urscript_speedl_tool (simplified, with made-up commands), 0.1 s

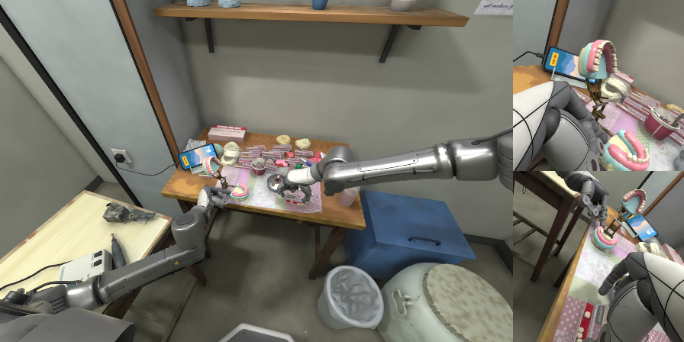R 134 598 451, 0 100 0, -93 0 37, 42, tips 12 10 132, 16 89 131, 7 47 81, -11 43 71. L -108 597 470, 68 52 52, 59 4 -81, 0, tips 22 -48 87, 18 -54 135, 7 -47 81, -10 -44 71. Camera 628, 0 71 70, 100 0 0

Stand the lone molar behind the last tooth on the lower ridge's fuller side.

right: speedl(in_tool([0.000, 0.000, 0.000, 0.00, 0.00, 0.00]), a=5)
right: rq_move(183)
right: set_thumb([-0.002, 0.039, -0.019])
right: set_index([-0.003, -0.030, 0.000])
right: set_middle([0.000, 0.000, 0.000])
right: set_ring([0.000, 0.000, 0.000])
left: speedl(in_tool([0.000, 0.000, 0.000, 0.00, 0.00, 0.00]), a=5)
left: rq_move(255)
left: set_thumb([0.000, 0.000, 0.000])
left: set_index([0.000, 0.000, 0.000])
left: set_middle([0.000, 0.000, 0.000])
left: set_ring([0.000, 0.000, 0.000])
